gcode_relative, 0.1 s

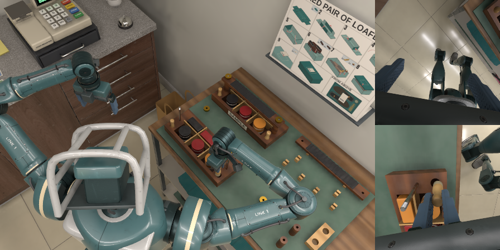R 351 -232 133, -1 0 -100, -91 42 0, 16. L 356 216 344, 0 0 -100, 0 -100 0, 110. Base. Camera -206 -276 1254, 53 16 -83, 28 -96 0

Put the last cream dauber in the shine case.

T1 G91 G1 X1.5 Y-1.4 Z-2.1 A0.2 B-0.5 C0.0 S0.4
